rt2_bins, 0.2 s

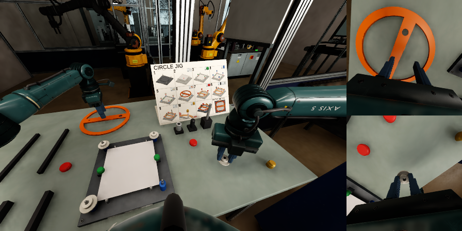R 328 -167 927, 0 -1 -100, -26 -97 1, 23. L 591 360 911, 2 -2 -100, -91 -41 -1, 51. Base. Head 0 38. Camera 116 0 1264, 79 0 -61, 0 -100 0

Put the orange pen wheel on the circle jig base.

0 116 162 132 128 128 128 253 142 135 125 130 132 102 137 128 128 128 128 128
